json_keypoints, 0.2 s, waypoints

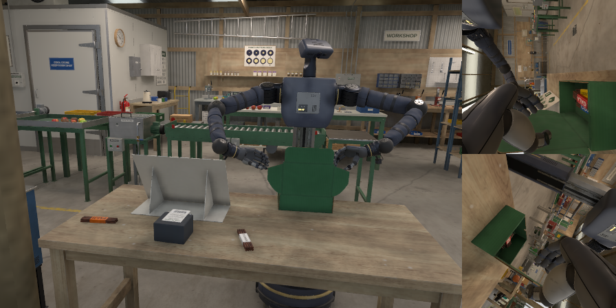R 501 -205 201, 34 88 -34, -94 31 -14, 40, tips 15 19 125, 21 75 125, 4 74 125, -13 75 122, -27 77 109. L 405 157 202, 53 -60 -60, 61 76 -23, 38, tips 15 -20 124, 21 -73 125, 4 -74 125, -12 -74 121, -28 -76 110. Base. Camera 2013 -104 611, -96 -16 -23, -17 99 2
{"right": {"points": [460.6, -310.9, 242.0, 529.5, -214.8, 205.5, 473.1, -196.2, 197.4], "thumb": [15.2, 19.3, 124.5], "index": [21.0, 74.6, 125.3], "middle": [3.7, 73.9, 125.2], "ring": [-12.6, 75.3, 121.5], "little": [-27.2, 77.1, 109.2]}, "left": {"points": [341.9, 229.0, 273.4, 422.8, 178.6, 194.9, 387.1, 134.4, 208.2], "thumb": [14.6, -20.2, 123.9], "index": [20.7, -73.3, 125.5], "middle": [4.0, -73.9, 124.9], "ring": [-12.1, -74.4, 121.4], "little": [-27.8, -76.0, 109.5]}, "base": [0.0, 0.0, 0.000]}

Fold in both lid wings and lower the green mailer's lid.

{"right": {"points": [461.0, -310.8, 241.9, 529.7, -214.7, 205.3, 473.6, -196.1, 197.3], "thumb": [15.1, 19.5, 124.5], "index": [21.1, 75.3, 125.3], "middle": [3.6, 74.7, 125.3], "ring": [-12.6, 75.9, 121.5], "little": [-27.2, 76.9, 109.2]}, "left": {"points": [358.9, 247.1, 267.1, 442.2, 187.8, 197.9, 401.0, 147.8, 206.9], "thumb": [14.8, -20.7, 124.2], "index": [20.7, -72.7, 125.5], "ring": [-12.1, -74.5, 121.4], "little": [-27.9, -76.1, 109.5]}}
